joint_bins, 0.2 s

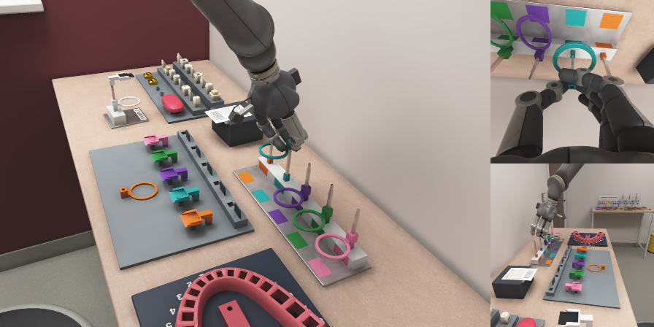R joints -10 53 14 86 -14 21 -106, 746 276 1008, 35 25 -90, -57 82 1, 10, tips 0 -18 176, 30 -12 158, 0 15 176, -30 24 178. Torso joints 926. Base. Camera 722 -516 1463, -8 83 -56, 99 12 4

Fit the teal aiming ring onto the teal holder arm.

128 130 128 128 128 125 129 0 128 128 128 128 128 128 128 128 128 128 128 128 128 128 128 128
